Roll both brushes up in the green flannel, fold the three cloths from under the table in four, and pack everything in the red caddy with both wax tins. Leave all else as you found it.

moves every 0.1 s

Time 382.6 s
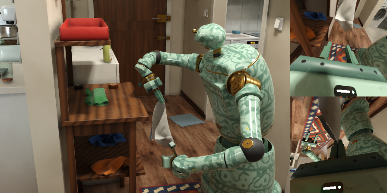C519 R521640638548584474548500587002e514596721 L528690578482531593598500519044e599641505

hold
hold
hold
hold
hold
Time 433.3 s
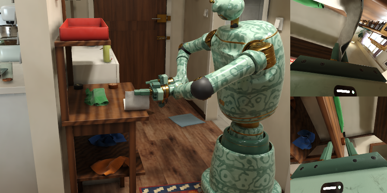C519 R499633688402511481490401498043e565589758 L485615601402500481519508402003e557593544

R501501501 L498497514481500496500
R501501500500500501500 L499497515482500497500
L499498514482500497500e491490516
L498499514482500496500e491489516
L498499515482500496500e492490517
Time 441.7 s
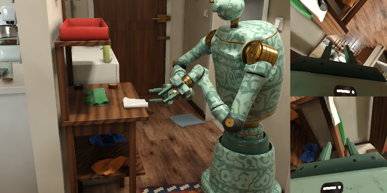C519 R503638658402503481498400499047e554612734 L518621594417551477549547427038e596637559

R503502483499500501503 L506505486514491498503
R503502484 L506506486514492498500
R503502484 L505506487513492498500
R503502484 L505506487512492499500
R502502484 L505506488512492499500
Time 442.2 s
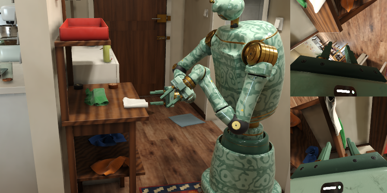C519 R504638649402501481499400500050e553617727 L521623587422559478561561449041e603640562

R502502485e496505486 L504507488512492499500
R503502485e496504486 L504507489512493499500
R503502485 L504507489511493499500
R503502486500500501500 L504505490510494499500
R502501492 L502504494506496499500
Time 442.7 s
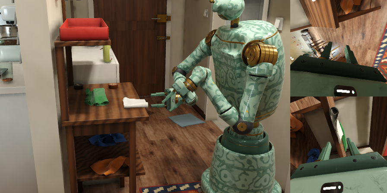C519 R505639641402501481499400500050e552621720 L523626581427565482568568473041e609641565

hold
R500501500
hold
R500501499 L501501499501499500503
R501501494 L502503496504497499500
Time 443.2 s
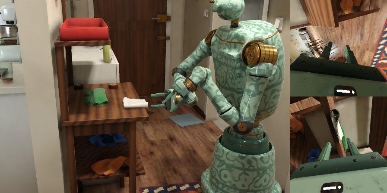C519 R505639640402500481500400500050e552621719 L523627580427566482569569476045e609642566

R502501489 L502505493507496499500
R503502487 L502506491509495499500
R502502488 L502505491509495499500
R502501489 L503505493508495499500
R502501490 L502505494507495500500
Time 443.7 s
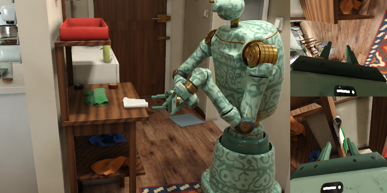C519 R506639634402500481500400500050e552623713 L524629576430570486571569492044e611642568

R501501494 L501504496504497500500
L501502498
hold
L501501500500500500500
R500501500500500500497 L500501500
R498501499
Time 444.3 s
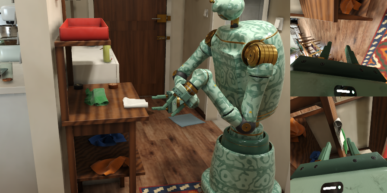C519 R506640632402500481500400500050e553624712 L525630575431571486572570496044e612642568

R496500499
R495499499
R495500499
R495500499e493495499
R495500499500499501500e493495499
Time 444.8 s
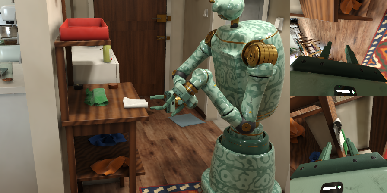C519 R504639632402501481499400500047e551623711 L524630575431571486572570496044e612642568

R494500499
R494500499
R495499498
R495500498500500500496
R495500499
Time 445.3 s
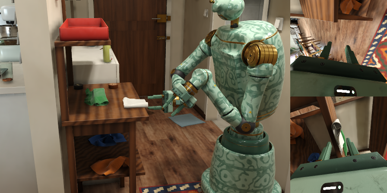C519 R501639631402500481500400500044e549622711 L524630575431571486572570496044e612643569

R495500499
R494500499
R494500499500500500494
R495500499
R495501499
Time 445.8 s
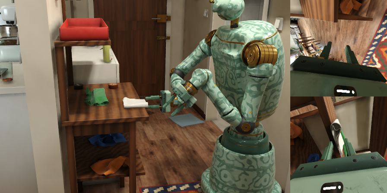C519 R498638631402499481501400500037e548621710 L524630575431571486572570496044e612643569

R495501499
R495501500
R495500500
R496500500
hold
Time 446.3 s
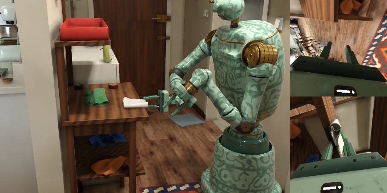C519 R495638630402500481500400500037e547620710 L524630575431571486572570496044e612643569

hold
hold
R500501500500500500482
R500501500500500500463
R501500500
hold
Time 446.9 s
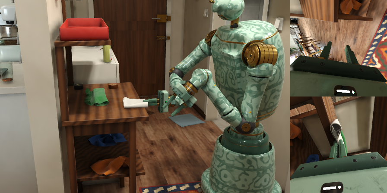C519 R495638630402500481500400500004e547620710 L524630575431571486572570496044e612643569

hold
hold
R500501503 L501502499503500499500
R500501507 L502504498506501497500
R499500509 L503506497508501496500
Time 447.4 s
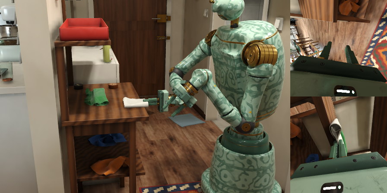C519 R495638632402500481500400500004e547619711 L525631575432573491573568499044e612643570

R500500510 L503506496508501495500
R500500511 L503507496509502495500
R500501512e498494510 L502507496510502494500
R499501512 L503508496511502494500
R499501513 L503508496511502494500
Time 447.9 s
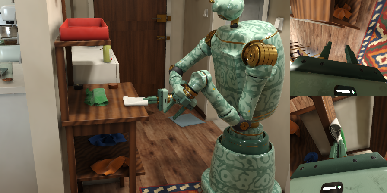C519 R494638638402500480500400500004e547617716 L526634572440580507580559508044e610642575

R499501513500500499500 L503508495512502494500
R499501514 L503509495513501493500e488497506
R498500515 L503509496513501493500e490497494
R498500515 L502509496513502492500e493498479
R497501515 L502510496513503492500e497499468
